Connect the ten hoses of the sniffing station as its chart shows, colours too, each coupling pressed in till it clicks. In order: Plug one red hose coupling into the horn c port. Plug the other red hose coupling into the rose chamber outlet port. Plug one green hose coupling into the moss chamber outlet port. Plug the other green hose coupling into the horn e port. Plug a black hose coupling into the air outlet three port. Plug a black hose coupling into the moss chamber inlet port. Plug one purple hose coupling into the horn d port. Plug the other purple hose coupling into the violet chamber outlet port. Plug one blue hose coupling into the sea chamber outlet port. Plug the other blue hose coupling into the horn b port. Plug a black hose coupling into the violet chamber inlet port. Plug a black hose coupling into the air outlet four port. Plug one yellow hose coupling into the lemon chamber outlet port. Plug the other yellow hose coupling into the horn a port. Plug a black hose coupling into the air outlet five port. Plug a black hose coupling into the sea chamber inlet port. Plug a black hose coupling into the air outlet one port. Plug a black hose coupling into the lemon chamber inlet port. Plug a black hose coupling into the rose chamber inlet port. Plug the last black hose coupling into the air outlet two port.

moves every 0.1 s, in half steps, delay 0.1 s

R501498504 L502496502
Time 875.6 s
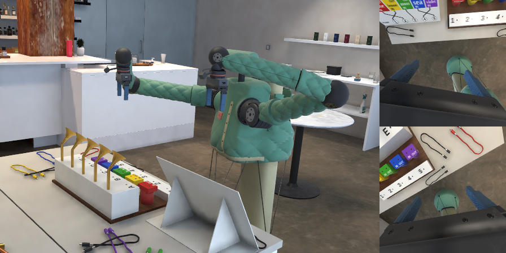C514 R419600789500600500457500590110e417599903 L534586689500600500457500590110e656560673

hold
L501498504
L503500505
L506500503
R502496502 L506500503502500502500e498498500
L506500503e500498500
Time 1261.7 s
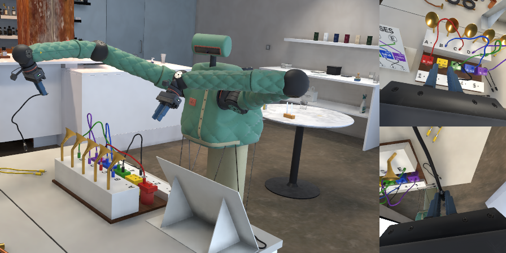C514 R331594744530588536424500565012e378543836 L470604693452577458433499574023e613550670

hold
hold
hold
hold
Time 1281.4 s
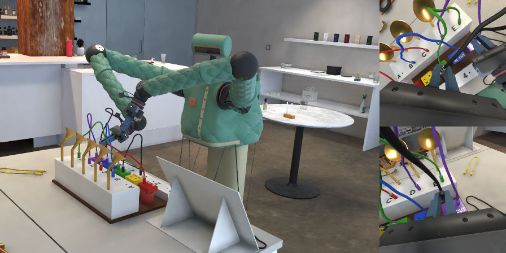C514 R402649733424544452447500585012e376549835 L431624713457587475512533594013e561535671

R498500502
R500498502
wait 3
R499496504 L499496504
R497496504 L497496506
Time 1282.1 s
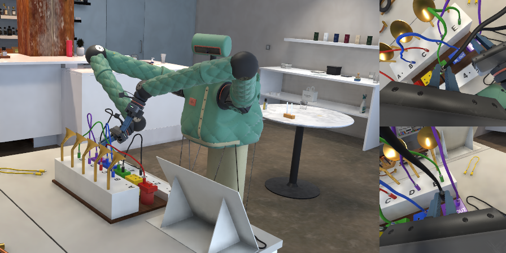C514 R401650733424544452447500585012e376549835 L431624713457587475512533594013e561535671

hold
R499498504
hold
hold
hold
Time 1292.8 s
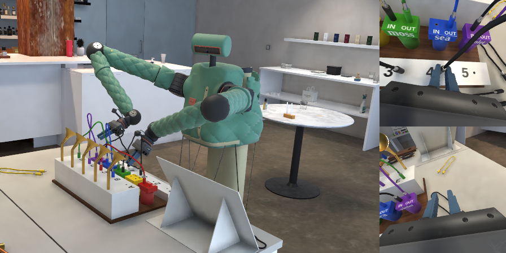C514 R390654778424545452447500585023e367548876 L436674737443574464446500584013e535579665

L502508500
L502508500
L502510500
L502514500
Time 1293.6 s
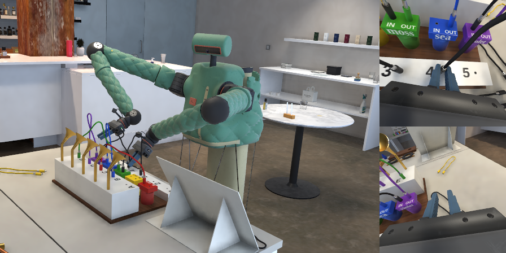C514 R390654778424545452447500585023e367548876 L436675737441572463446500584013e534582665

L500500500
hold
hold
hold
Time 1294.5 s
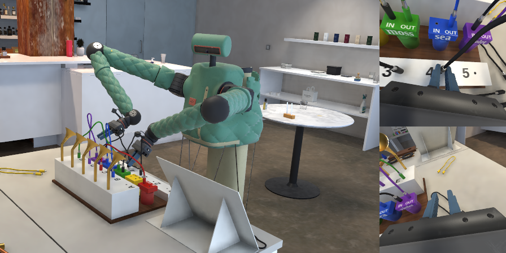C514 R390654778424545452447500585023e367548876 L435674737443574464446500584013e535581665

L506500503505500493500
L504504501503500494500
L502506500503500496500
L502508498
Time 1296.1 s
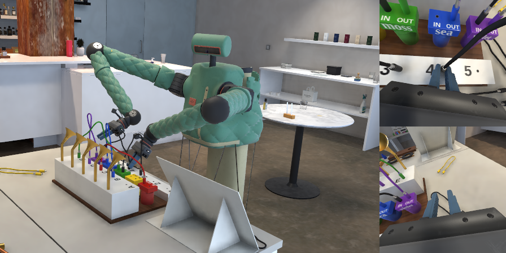C514 R390654778424545452447500585023e367548876 L436677737447578467446499584013e535581665

hold
hold
R498498498501500496500e497514508
R493498493499500492509e490524529 L502498498500500500515
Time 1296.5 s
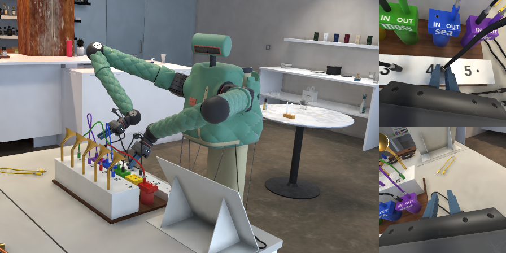C514 R390654778425545452447500585023e367548876 L436677737447578467446499584013e535581665

R484500488498500486500e487538551 L502498500500500500510
R474502484499500480500e487550567 L504496501
R465502479500500474500e484560583 L508488503
R457502474498500467500e489568581 L511476508
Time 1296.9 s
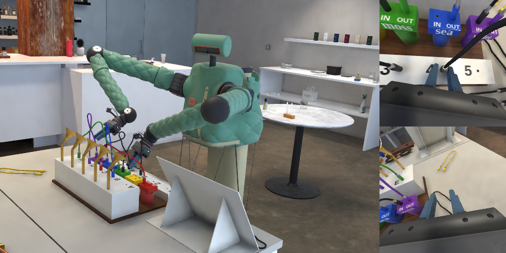C514 R386654775430553452447507585032e365555886 L436677737447578467447499585023e535581665

R452502471499500464500e492572574 L517464510
R454504469501500462500e494564556 L522456513
R456502472501502464500e498536530 L530448518
R457502472501502464500 L537448521
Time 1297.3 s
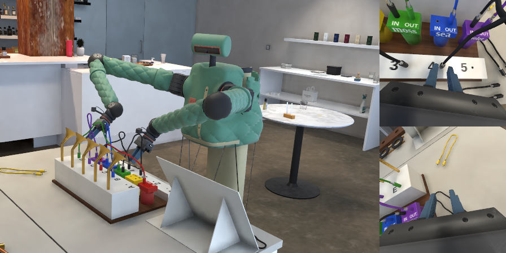C514 R376656769446570453452519585032e363567902 L440670739447578467447499585023e537577665

R456498470503504464500 L541444522
R456498470503504464500 L537442521
R456500470505504464500 L525434512
R454502471505506462500 L510426499e524448503
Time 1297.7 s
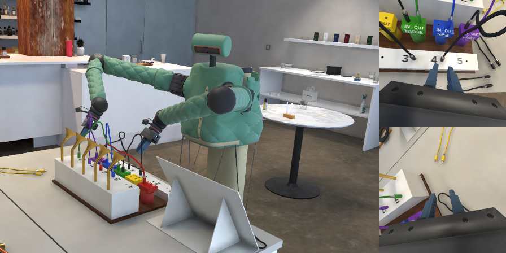C514 R366656763464582456460529587032e364567904 L447658744447578467447499585023e541571664

R454500471507506463500 L490418482
R456500472507506463500 L474412472
R456498470509506463500 L461404462
R456498472509508465500 L457402460
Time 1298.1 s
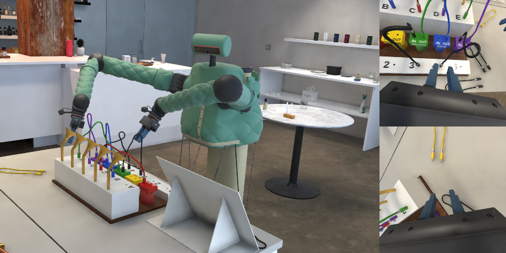C514 R356657757486591462473533590032e363567899 L444642740447578467447499585023e547559665

R456496472511508465500 L463414463e523456509
R457498474513508465500 L472434472
R456496472513508465500 L480452481
R456498472513508465500e495530423 L489470488
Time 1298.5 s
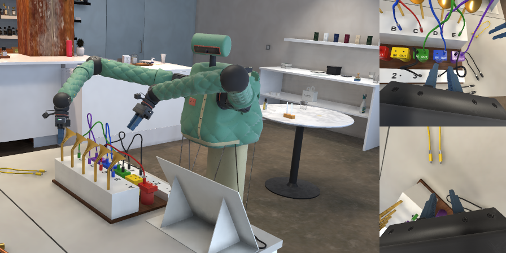C514 R346657751508595470486531594032e362570890 L436626733447578467447499584023e552549667

R455500474515508468500 L497486494
R455498474517508468500
R459504474517508468500
R461508476516506470500
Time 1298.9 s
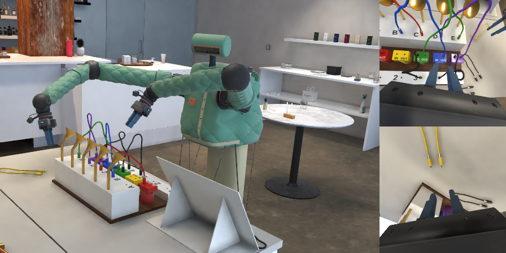C514 R337658745529593479498522598032e361575876 L435624732447578467447499584023e553548667

R465516479518506470500
R468524481520506472500
R478534485518506474500
R485544490515506478500
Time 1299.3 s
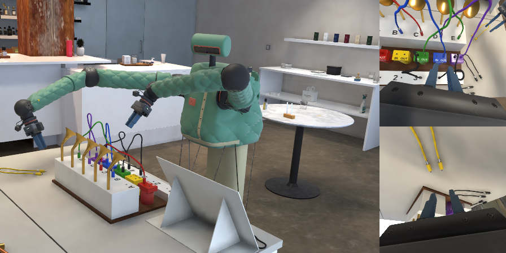C514 R329662741548587490506509599032e362584859 L435624732447578467446499584023e553548667

R494548497512504486500
R500546500507502491500
R502536502505500495500e518540444
R502524502502500498500
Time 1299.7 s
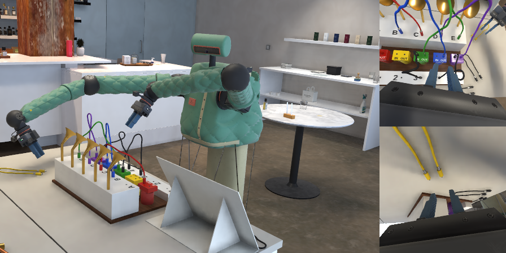C514 R327673740557582494509501600032e365593847 L435624732447578467447499584023e553547667

R502508500 L502496500
R502502502
hold
hold
R504504501
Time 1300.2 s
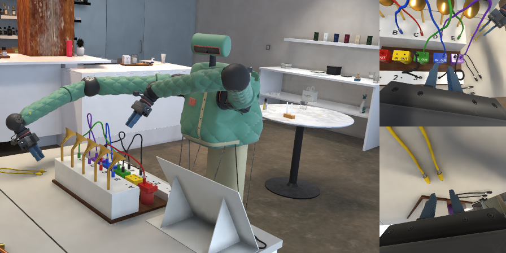C514 R327675740557582495509500600032e365595845 L435624732447578467447499584023e553547667

R504514501500498500500
R504530503500496500500
R506542503500494500500
R506546503500494502500
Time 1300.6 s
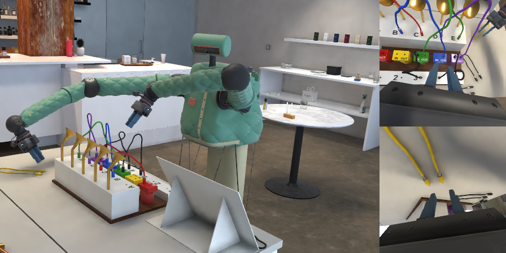C514 R327679740557582496508500600032e366597844 L435624732447578467446499584023e553547667

R506542501500494502500
R504532503
R504524503
R502514502
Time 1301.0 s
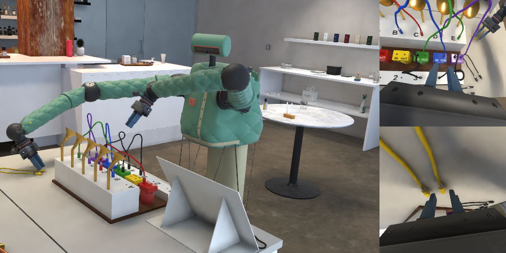C514 R328688740557582498504500600032e367602841 L435624732447578467447499584023e553547667

R502508500
hold
R504498503
hold
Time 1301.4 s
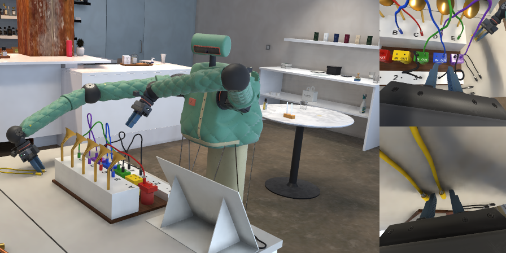C514 R328691740557582498504500600032e367604840 L435624732447578467447499584023e553547667

R504496503500500500468
hold
R502496500
hold
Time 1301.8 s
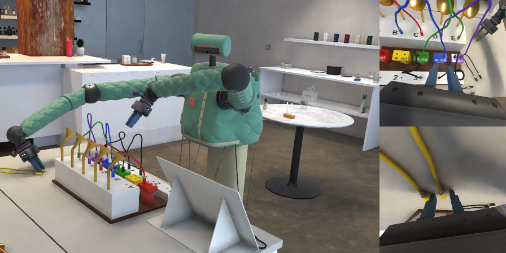C514 R328691740557582498504500600031e367604840 L435624732447578467447499584023e553547667

hold
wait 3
R504492503 L504496499
R504484503 L506494497
R502472502 L513490494
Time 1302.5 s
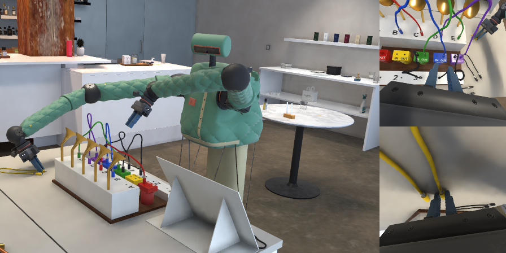C514 R328691740557582498504500600012e367604840 L435624731447578467447499584023e554548667

R502462502 L518486490500502500527
R502452502498498502500 L522482485500504500500
R502442500495496503500e504478486 L527478480498504500500
R502428500493496505500 L534472472498506500500
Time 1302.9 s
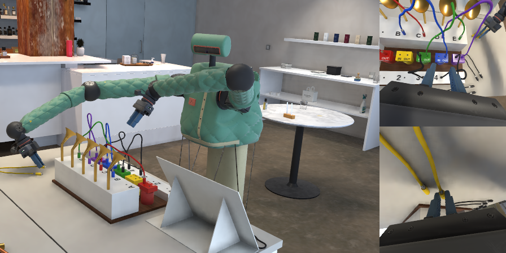C514 R328684740557582498503501600012e366600842 L438621729447578468448499585044e559547667

R502416500493494505500 L539468469500506500500e568504493
R502408502491492507500 L543466466500506500500e576506492
R500398500489490509500 L545464464500506500500e577510495
R500392498487488508500 L546462462500508500500e583514495
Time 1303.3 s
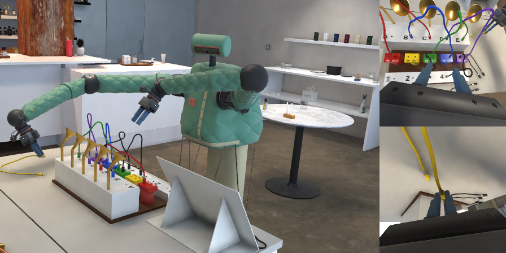C514 R328668740554584496499506600012e365590848 L445616723445578469451500587050e574547665

R500390498486486510500 L548462462500508500500e585516498
R500392500484486512500 L548464462500508500500e581518501
R500390500484486514500 L546464462500506502500e578520503
R500392502484486512500 L545464464500506502500
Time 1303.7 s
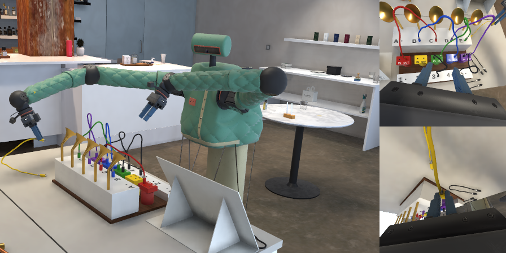C514 R327647739548588492489515598012e364578854 L455609715444578473456500590050e593549666

R500394500486484512500 L545462464500506500500
R502394500486484512500 L546462462498508500500
R506396497486484514500e508460497 L544462462498508500500
R510394497486484514500e509458495 L546462462500508500500
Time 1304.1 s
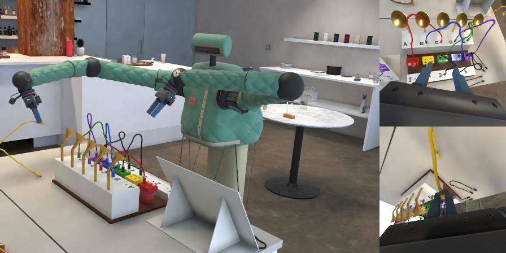C514 R327625739541590487477524594012e364568860 L464602707442577475461500592050e610554667

R517396496486484514500e510458497 L545462464500506500500
R523400495486484514500 L543464468498506502500
R525398493488484514500 L541466469498506502500
R527404492488484514500 L534472474500506500500
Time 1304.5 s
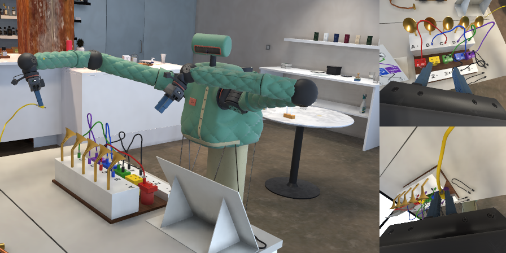C514 R330604738533593482463530588012e366558864 L473594699440577478466500594050e625560671

R532402490488484514500e513460492 L527476478500504500500
R536402491488484514500 L521480483
R540398491490484517500 L518484488500502500500
R542402492490484517500 L513488494500502500500
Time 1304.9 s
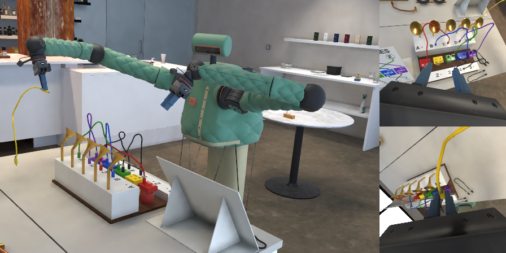C514 R336585735525594478450532581012e368548866 L479590694439577480468500595050e633565673

R542402492490484517500e517460482 L506490497
R542396490490482517500e521456483
R544394490490482517500e523454479
R542396490492482517500e523458477 Le492492499
